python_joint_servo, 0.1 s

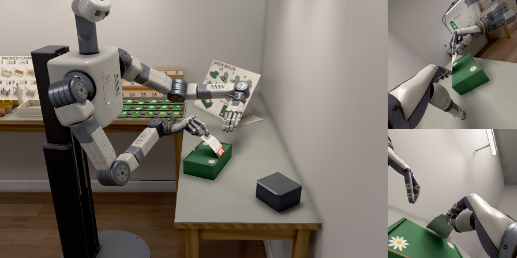R joints 19 -4 -72 96 99 86 -104, 486 87 944, 86 -19 -47, 46 -10 88, 0, tips 15 41 124, 24 51 126, 6 52 125, -10 42 56, -22 42 51. L joints 47 35 -28 59 106 -100 -88, 567 245 905, -7 -40 -91, 15 90 -41, 96, tips 15 12 123, 21 -105 124, 4 -106 125, -13 -107 122, -28 -105 102. Torso joints 700. Base. Camera 711 -1307 1594, -18 90 -40, 98 19 0
right.servo_j([0.324, -0.063, -1.259, 1.672, 1.723, 1.497, -1.816])
right.gripper.move(0.000)
right.move_thumb(0.015, 0.041, 0.124)
right.move_index(0.024, 0.051, 0.126)
right.move_middle(0.006, 0.052, 0.125)
right.move_ring(-0.010, 0.042, 0.056)
right.move_little(-0.022, 0.042, 0.051)
left.servo_j([0.826, 0.608, -0.492, 1.022, 1.842, -1.741, -1.541])
left.gripper.move(0.096)
left.move_thumb(0.015, 0.012, 0.123)
left.move_index(0.021, -0.105, 0.124)
left.move_middle(0.004, -0.106, 0.125)
left.move_ring(-0.013, -0.107, 0.122)
left.move_little(-0.028, -0.105, 0.102)
torso.move(0.700)
base.move(0.000, 0.000, 0.000)

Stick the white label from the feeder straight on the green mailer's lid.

right.servo_j([0.363, -0.043, -1.328, 1.641, 1.761, 1.563, -1.765])
right.move_thumb(0.016, 0.050, 0.121)
right.move_index(0.022, 0.046, 0.123)
right.move_middle(0.006, 0.048, 0.123)
right.move_ring(-0.011, 0.042, 0.056)
left.move_index(0.021, -0.106, 0.124)
left.move_ring(-0.013, -0.106, 0.122)
